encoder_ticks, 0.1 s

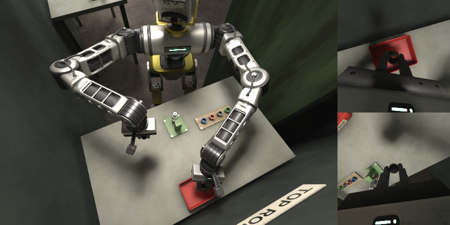R joints 109 38 -96 94 -75 95 -124, 460 -164 194, 0 0 -100, 0 -100 0, 24. L joints 101 8 -118 56 -85 51 -138, 665 60 91, 48 -8 -87, -16 -99 0, 27. Torso joints 340. Base. Camera 645 -80 793, -42 3 -91, 8 100 0
3287,2484,961,3122,1194,3129,638,24,3196,2144,702,2689,1076,2631,480,27,340,0,0,2048

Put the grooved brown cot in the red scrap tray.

3287,2484,961,3122,1195,3129,638,0,3191,2141,702,2682,1073,2624,479,0,340,0,0,2048
